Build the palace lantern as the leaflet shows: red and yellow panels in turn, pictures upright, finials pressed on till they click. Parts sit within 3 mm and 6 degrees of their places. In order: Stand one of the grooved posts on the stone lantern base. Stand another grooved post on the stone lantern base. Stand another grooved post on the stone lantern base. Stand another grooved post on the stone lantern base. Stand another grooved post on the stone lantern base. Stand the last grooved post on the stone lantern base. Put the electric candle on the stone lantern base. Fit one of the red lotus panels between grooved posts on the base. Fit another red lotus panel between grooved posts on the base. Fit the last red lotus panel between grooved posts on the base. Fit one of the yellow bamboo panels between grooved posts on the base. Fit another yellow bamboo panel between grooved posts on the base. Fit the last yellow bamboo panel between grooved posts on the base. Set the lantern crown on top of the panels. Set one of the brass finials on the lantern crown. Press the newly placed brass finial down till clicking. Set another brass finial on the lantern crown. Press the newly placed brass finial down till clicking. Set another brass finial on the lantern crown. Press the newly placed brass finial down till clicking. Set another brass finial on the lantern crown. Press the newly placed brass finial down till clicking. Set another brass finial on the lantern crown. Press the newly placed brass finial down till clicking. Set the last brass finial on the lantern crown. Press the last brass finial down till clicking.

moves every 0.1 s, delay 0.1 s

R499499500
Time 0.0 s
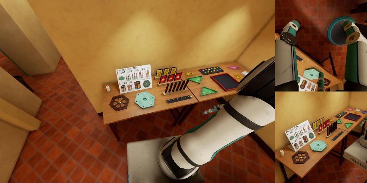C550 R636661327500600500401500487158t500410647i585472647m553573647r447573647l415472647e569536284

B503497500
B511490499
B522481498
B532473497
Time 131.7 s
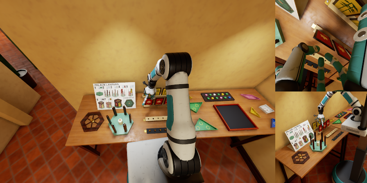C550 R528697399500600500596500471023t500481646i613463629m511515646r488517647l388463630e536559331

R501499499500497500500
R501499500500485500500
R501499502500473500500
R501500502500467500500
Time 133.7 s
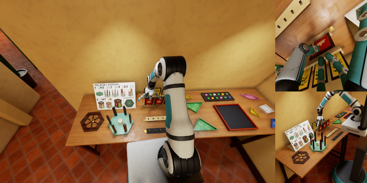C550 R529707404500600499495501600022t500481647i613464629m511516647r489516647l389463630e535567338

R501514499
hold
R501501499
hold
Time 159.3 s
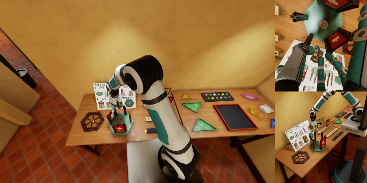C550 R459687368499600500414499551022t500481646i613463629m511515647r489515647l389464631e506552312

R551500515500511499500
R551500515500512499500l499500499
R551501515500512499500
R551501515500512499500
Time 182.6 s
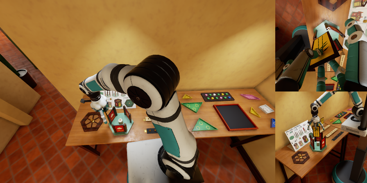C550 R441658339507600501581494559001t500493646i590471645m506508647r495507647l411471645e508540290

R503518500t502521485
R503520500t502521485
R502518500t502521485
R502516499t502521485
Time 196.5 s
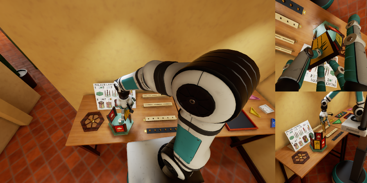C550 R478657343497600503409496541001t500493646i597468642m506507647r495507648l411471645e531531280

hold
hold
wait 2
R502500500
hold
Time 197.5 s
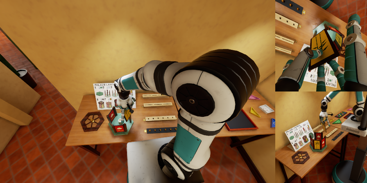C550 R477657344496600503409495541001t500494645i597468642m506507648r495507648l411471645e531531280

R502509499504501510500
R509509496504501510500
R509505496
R504501498501500502500
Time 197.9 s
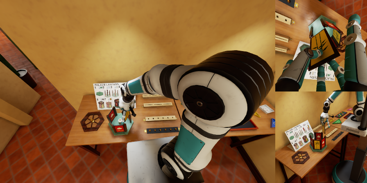C550 R478662343482598508411481541001t500494645i597468642m506507648r495507648l411471645e533531278

hold
hold
R500504500
R499509500
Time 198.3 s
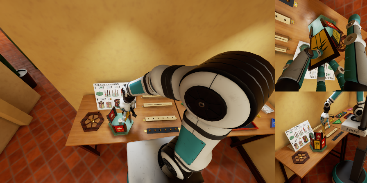C550 R478662343482598509411480541001t500494645i597468642m506508648r495507648l411471645e534531278

R499512500
R501513499
R502513499
R502512499
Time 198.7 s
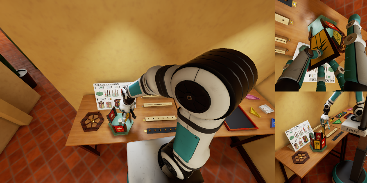C550 R478668343482598509411480541001t500494645i597468642m506508648r495507648l411471645e531532281

R501512499
R501511499
R501506500
hold
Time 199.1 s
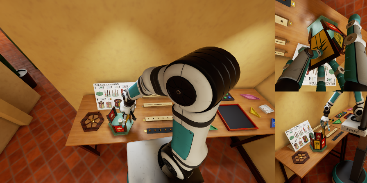C550 R478673343482598509411480541001t500494645i597468642m506508648r495507648l411471645e528533285

R502499499
hold
hold
hold
R501516500
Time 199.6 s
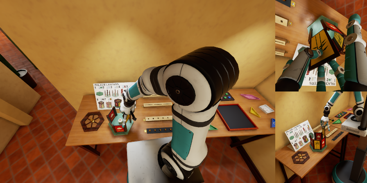C550 R478673343482598509411480541001t500494645i598468642m506508648r495507648l411471645e528533286

R501532500
R501537500
R501534500
R502531499
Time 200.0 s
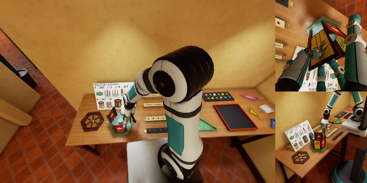C550 R478684343482598509411480541001t500494645i598468642m506508648r495507648l411471645e522537294

R502528498
R502525498
R502523499
R502521499
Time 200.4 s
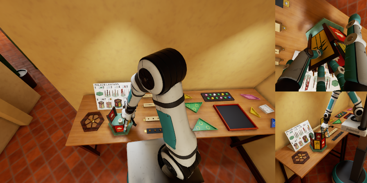C550 R478697343482598509411480541001t500494645i598468641m506508648r495507648l411471645e515543304

R501519499
R501516499
R501513499
R502507499
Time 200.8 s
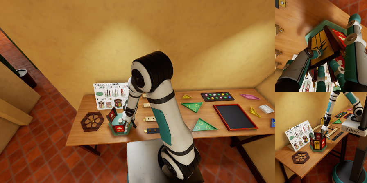C550 R478706343482598509411480541001t500494645i598468641m506508648r495507648l411471645e510549310

R502502499
hold
hold
hold
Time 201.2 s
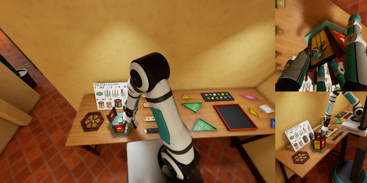C550 R478708343482598509411480541001t500494645i598468641m506508648r495508648l411471645e509550312

hold
R501499499t500512492i501500499m494492495r506492495
R501498499t500499500i501500500m500499500r500499500
Rm500501500r500501500
R501499499m500500499r500500499
Rt500500499m500500499r500501499
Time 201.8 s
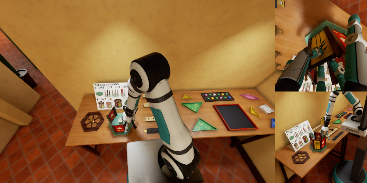C550 R478708343482598509411480541004t500491646i597468642m507509649r493509649l411471645e509550311

Rt500499499m500501499r500501499l498499499
Rt500495499m502504499r498503499l497499499
Rt500490500i508497494m504506499r496506499l487496493
Rt500490501i510497492r496506499l484495490
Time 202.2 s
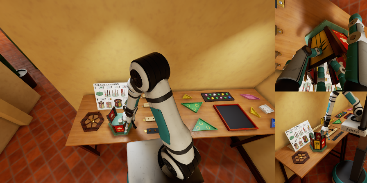C550 R478708343482598509411480541010t500488645i598468641m508511647r492511648l408470644e509550312

R501495499t500495502i509497493l485495490
R501488499t500499501i508497493r499502500l489496492
R501480499i506498495l493497494
R501473499l496499496
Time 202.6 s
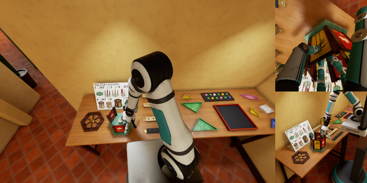C550 R478704343482598509411480541022t500481646i610464632m511515647r489515647l390464632e510548310

R502469499
R506468502l496499496
R513468509499502500500l496499496
R521475519498505500500
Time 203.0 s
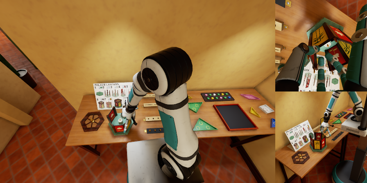C550 R479691344482598509411480541022t500481646i612463630m511516647r489516647l391465633e517541301

R530488527498507499500
R536498533498508498500
R539501535498509498500
R540501535498511499500
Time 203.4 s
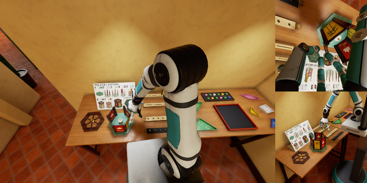C550 R492687357484598507416482551022t500481646i612463630m511516647r489516647l391465633e525539301

R540502535498512499500
R539502535498512498500
R539501535497512498500
R539501535498513498500
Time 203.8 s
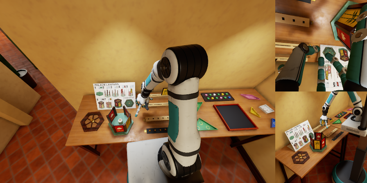C550 R509688372487599506426486566022t500481646i612463630m511516647r489516647l391465633e531542310

R540501535498513498500
R539501534498514498500
R539501534498514498500
R539501535499514498500
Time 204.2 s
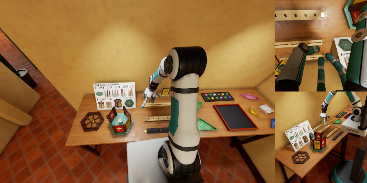C550 R526689388490599504441491580022t500481646i612463630m511516647r489516647l391465633e537547319

R539501535499514498500
R539501535498513498500
R539501535498513498500
R539501534499513498500
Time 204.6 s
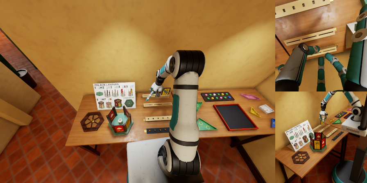C550 R542689404493600503458495591022t500481646i612463630m511516647r489516647l391465633e543555328

R539501534499513498500
R539501534499512498500
R539501535500511498500
R538501535500511498500
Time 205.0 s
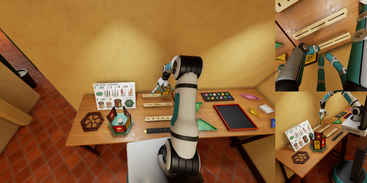C550 R559690419496600501476498597022t500481646i612463630m511516647r489516647l391465633e550565336

R538501534499510498500
R536505532499509498500
R531512528500507498500
R522523520501504498500
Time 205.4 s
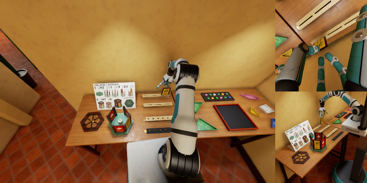C550 R575692434499600500490500600022t500481646i612463630m511516647r489516647l391465633e557580344

R512534510501502499500
R503537502
R500533499
R499525499
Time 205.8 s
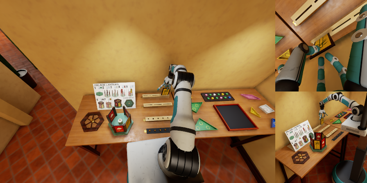C550 R580707438499600500493500600022t500481646i612463630m511516647r489516647l391465633e560596349

R500518499
R500510499
R500504499
hold
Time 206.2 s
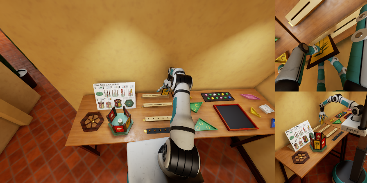C550 R580714439500600500493500600022t500481646i612463630m511516647r489516647l391465633e561602351

hold
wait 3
R499498498
hold
hold
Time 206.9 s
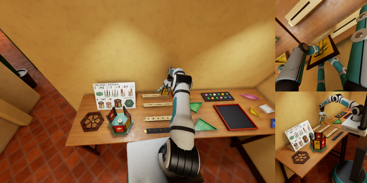C550 R580714438500600500493500600022t500481646i612463630m511516647r489516647l391465633e561602351

hold
Rt500503500m497496499r502496499l496498496
Rt500505500m497495499r503495499
Rm497495500r503495500
Rt500505500m497496500r503496500
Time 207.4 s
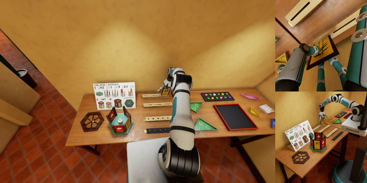C550 R579714438500600500493500600016t500484646i612463630m509513647r490513646l390464632e561602351

Rt500505500m497496500r503496500
Rt500505500m496496500r503496500
Rt500505500m496496500r504496500
Rm495494501r505495501
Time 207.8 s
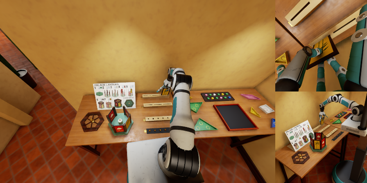C550 R579714438500600500493500600006t500490647i612463630m507509647r493509647l390464632e561602351

Rt500501499m498497498r505495501
Rt500509494i499501501m494492493r506492493l499500499
Rt500517488i496501504m489486487r511487486l502501502
Rt500522485i493502506m486483485r513484483l505502504
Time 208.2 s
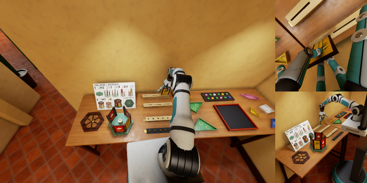C550 R580714438500600500493500600003t500490647i612464630m507507648r494506650l390464632e561602351

Rt500520486m487484486l506502505
Ri494502505r513484486l506502505
Ri494502505m487483486l506502505
Rt500520486i494502505r512485487l504501503
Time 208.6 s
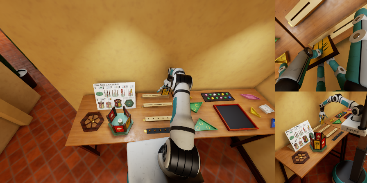C550 R579714438500600500493500600001t500492646i605466636m505506647r494506647l396466637e561602351

hold
R499495498
R500489498
R500480499
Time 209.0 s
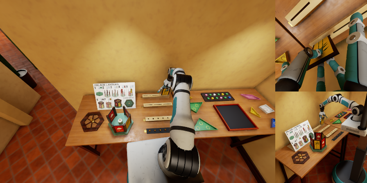C550 R579713438500600500493500600001t500492646i600467640m505506647r494507647l400467640e560601350

R500470499
R500464499
R500463499
R500473498
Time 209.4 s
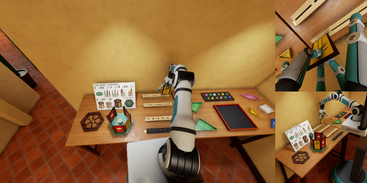C550 R579702438500600501493499600001t500492646i600467640m505506647r494507647l400467640e560593349

R500487499m487483485r512486488l501500500
hold
hold
Rl504502502
